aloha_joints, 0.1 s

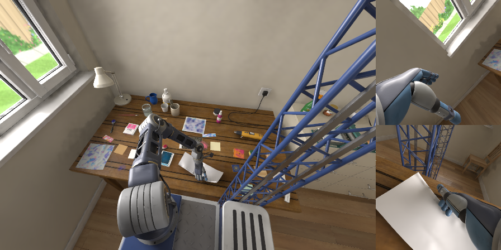R joints 68 99 -43 92 59 45 156, 27 -459 12, -45 -12 -89, 19 95 -23, 0, tips 54 80 67, 20 68 88, 4 71 93, -11 65 88. L joints -7 7 31 106 -38 43 59, 623 -100 596, 0 0 -100, -100 0 0, 81, tips 13 10 103, 18 -89 104, 3 -89 105, -11 -90 102. Torso joints 728. Camera 75 -77 964, 11 -63 -77, -99 -17 0
[-0.118, 0.125, 0.541, 1.853, -0.662, 0.745, 1.034, 1.00, 0.013, 0.010, 0.103, 0.018, -0.089, 0.104, 0.003, -0.089, 0.105, -0.011, -0.090, 0.102, 1.183, 1.736, -0.756, 1.607, 1.027, 0.778, 2.722, 0.00, 0.054, 0.080, 0.067, 0.020, 0.068, 0.088, 0.004, 0.071, 0.093, -0.011, 0.065, 0.088, 0.728]

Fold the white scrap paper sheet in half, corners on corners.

[-0.118, 0.125, 0.541, 1.853, -0.661, 0.745, 1.034, 1.00, 0.013, 0.010, 0.103, 0.018, -0.089, 0.104, 0.003, -0.089, 0.105, -0.011, -0.090, 0.102, 1.180, 1.728, -0.758, 1.618, 1.026, 0.777, 2.718, 0.00, 0.054, 0.081, 0.067, 0.020, 0.068, 0.088, 0.004, 0.071, 0.093, -0.011, 0.065, 0.089, 0.727]
